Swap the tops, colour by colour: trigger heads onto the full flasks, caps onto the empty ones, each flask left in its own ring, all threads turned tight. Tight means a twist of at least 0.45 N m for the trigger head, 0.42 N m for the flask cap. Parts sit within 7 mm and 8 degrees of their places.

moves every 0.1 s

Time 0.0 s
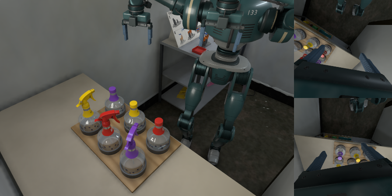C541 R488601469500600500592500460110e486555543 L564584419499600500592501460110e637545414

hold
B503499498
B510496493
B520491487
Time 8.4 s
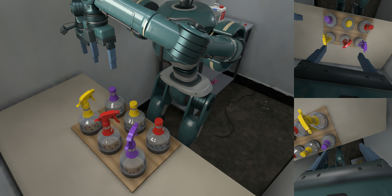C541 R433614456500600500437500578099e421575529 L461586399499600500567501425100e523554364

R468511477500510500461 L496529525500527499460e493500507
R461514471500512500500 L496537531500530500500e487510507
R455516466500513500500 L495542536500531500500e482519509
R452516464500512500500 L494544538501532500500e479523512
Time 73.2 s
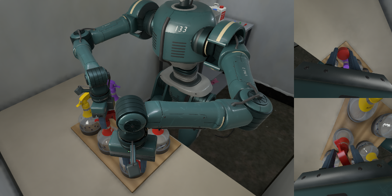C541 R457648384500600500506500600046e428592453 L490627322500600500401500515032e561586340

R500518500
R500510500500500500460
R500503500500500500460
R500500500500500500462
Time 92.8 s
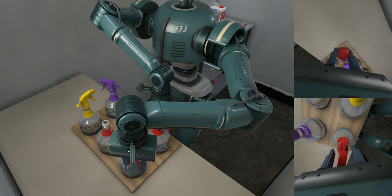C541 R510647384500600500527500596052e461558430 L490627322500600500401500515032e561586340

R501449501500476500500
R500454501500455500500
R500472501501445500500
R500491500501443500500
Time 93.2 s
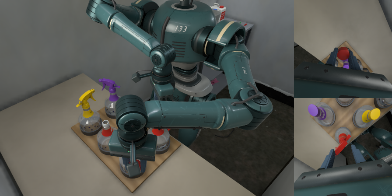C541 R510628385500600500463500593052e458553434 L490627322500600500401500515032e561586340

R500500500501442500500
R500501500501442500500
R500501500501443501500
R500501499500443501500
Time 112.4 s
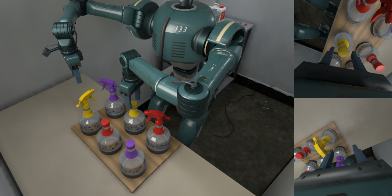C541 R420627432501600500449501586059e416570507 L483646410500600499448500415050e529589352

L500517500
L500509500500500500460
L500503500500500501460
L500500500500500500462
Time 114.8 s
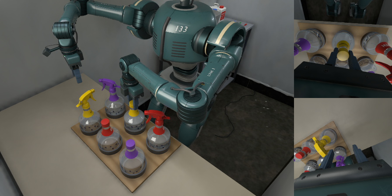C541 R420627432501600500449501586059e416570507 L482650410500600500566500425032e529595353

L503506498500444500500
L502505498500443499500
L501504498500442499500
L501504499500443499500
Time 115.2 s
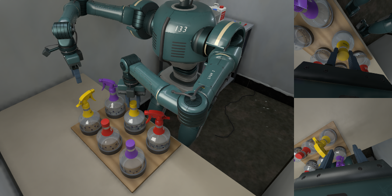C541 R420627432501600500449501586059e416570507 L482650410500600500600500498032e530599353

L501504499500443499500
L501504499500443499500
L501504499500443499500
L501504499500443499500
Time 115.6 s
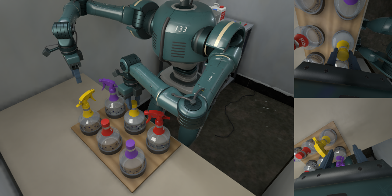C541 R420627432501600500449501586059e416570507 L482650410500600500568500573032e531602354

L501504499500443499500
L501504499500443499500
L501504499500443500500e502506501
L501504499500443500500e502501499
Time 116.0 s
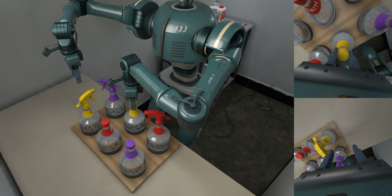C541 R420627432501600500449501586059e416570507 L482649410500600500502500600032e531605354

L501504499500443499500e502504500
L501504499500443499500e502509502
L501504499499443499500e500500500
L501504499499443500500e500497499
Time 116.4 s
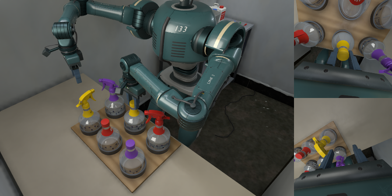C541 R420627432501600500449501586059e416570507 L482649410500600500421499561032e531605355

L501504499500443500500e502504500
L501504498500443499500
L501504499499443499500
L501504499499446499500
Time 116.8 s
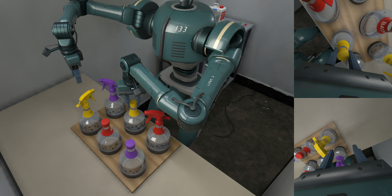C541 R420627432501600500449501586059e416570507 L482649410499600500402499482032e531608355

L501504499500464499500
L501504499500483499512
hold
L501504499499498500500
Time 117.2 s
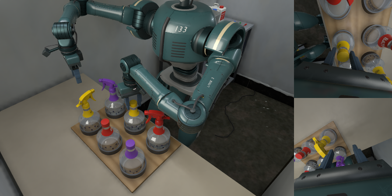C541 R420627432501600500449501586059e416570507 L483650410500600500409500459044e532610356

hold
L500499500500504500500
L500497500500525500500
L500495499500546500500e498484495
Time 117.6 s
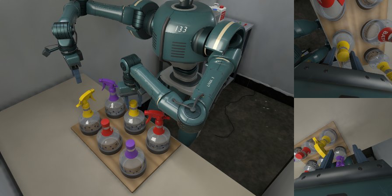C541 R420627432501600500449501586059e416570507 L483650410500600500401499483044e532609356

L500497500500557500500e497474493
L500499500500559500500
L500500500500559500500
L500500500500559500500
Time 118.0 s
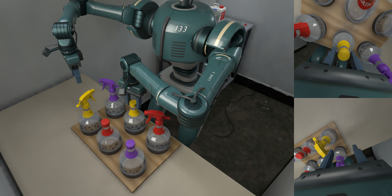C541 R420627432501600500449501586059e416569507 L483649410500600500423500564044e531601353

L500500500501559500500
L500500500500559500500
L500500500500560500500
L500500500500560500500
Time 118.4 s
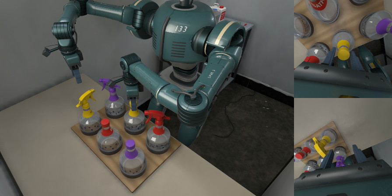C541 R420627432501600500449501586059e416569507 L483649410500600500502500600044e530597353

L500501500500559500500
L500500500501557500500
L500500500501547500500
L500500499500534500460
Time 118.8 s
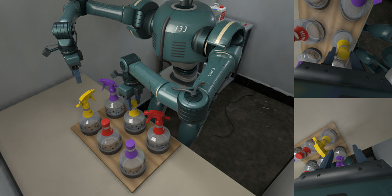C541 R420627432501600500449501586059e416569507 L483649410500600500570500572044e530595352

L500500500500518500460
L500500500500506500461
hold
L500501500500499500500
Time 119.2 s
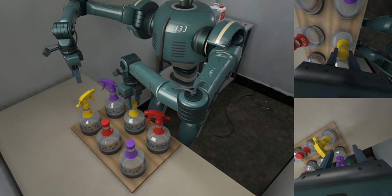C541 R420627432501600500449501586059e416569507 L483649410500600500577500564032e530594352

L500502500500492500500
L500504500500482500500
L500504500500465500500
L500504500500451500500
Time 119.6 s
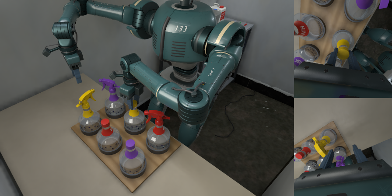C541 R420627432501600500449501586059e416569507 L483649410500600500548500588032e530595352

L499504500500444500500
L499504499500443500500
L499504499500443500500
L499504498499442500500
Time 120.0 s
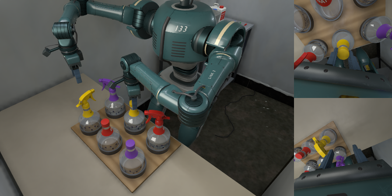C541 R420627432501600500449501586059e416569507 L483649410500600501468499595032e531598353

L499504498499442499500
L499504498499442499500
L500504498499443500500
L500504497499443500500e501506501
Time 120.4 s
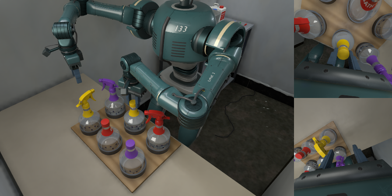C541 R420627432501600500449501586059e416569507 L483649410499600501413499549032e531602354

L500504497499442499500
L501504497499444499500
L501504497499454499500
L501503498499467499500
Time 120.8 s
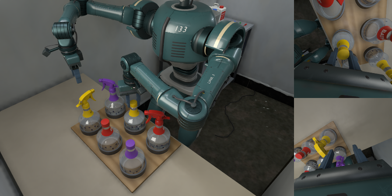C541 R420627432501600500449501586059e416570507 L482648410499600500405499469032e531605354

L501496498499481498500
L501486498
L500474499e496483497
L501469500e496472495
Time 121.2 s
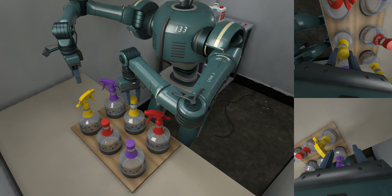C541 R420627432501600500449501586059e416570507 L483641409500600500409500459032e530602354

L500479501e497477496
L500493500
hold
hold
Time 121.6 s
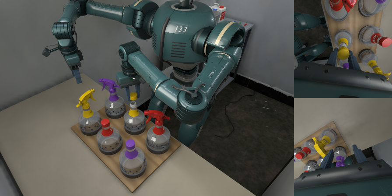C541 R420627432501600500449501586059e416570507 L483637410500600500409500459032e529596353

R510503476500497500500 L499489496500505500500e501486497
R519506452500494501500 L497478491500511500500e504472493
R522506444501493501500 L493475476500515500500e509467491
R519505453500494500500 L489479464501517500500e515473489
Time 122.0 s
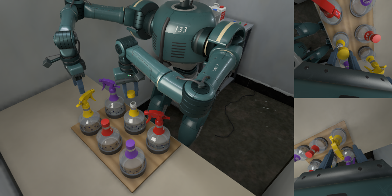C541 R427630414500600501442499582059e416568490 L481629402500600500403500475032e531586351

R511503473499496500500 L485485455501517500500e519482489
L483492448500517501500e518494490
R500501500 L483498446500517501500e514500493
R500500500500500500500 L483501445499518500500
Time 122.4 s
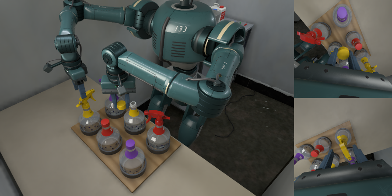C541 R429630410500600500440500580059e417568483 L474626380500600501400500500032e538582347

L483502444499518500500
R500500500 L483501445500518501500
L484501449500518501500
L485502455499517500500
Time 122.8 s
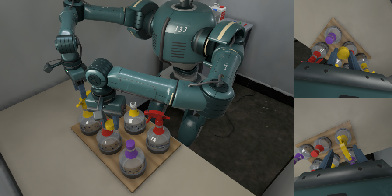C541 R429630409500600500440500580059e417568483 L468626360500600501403500523032e540582346

L488501466499515500500
L492501476499513501500
L495500487499508501500
L498500496
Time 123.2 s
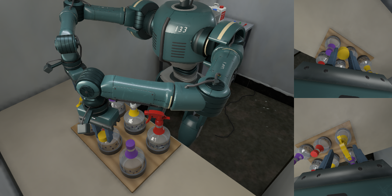C541 R429630409500600500440500580059e417568483 L464626348500600500409500541032e538582347

hold
hold
R502510501500500500495
R504522503500499500500
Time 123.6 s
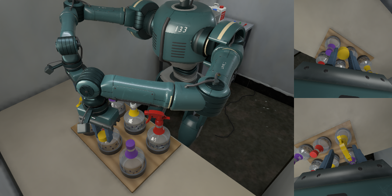C541 R430633410500600500440500580054e416569483 L464626348500600500409500541032e538582347

R502534502
R500538500500500500492
R500535500
R500528500
